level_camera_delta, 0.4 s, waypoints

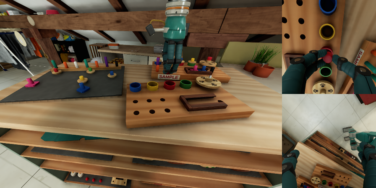R 386 -98 -123, -1 100 0, -85 0 -53, 126, tips 0 -75 146, 12 74 147, -12 74 147. L 95 130 339, 0 100 -1, -10 0 99, 10, tips 0 14 145, 12 -12 147, -12 -14 146. Base. Head 46 36. Camera 237, 0 59 81, 100 0 0

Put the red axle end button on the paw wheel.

R500500500500500500500 L621489504501500499490t500476487i500520491m500520491 B500500500 E500500
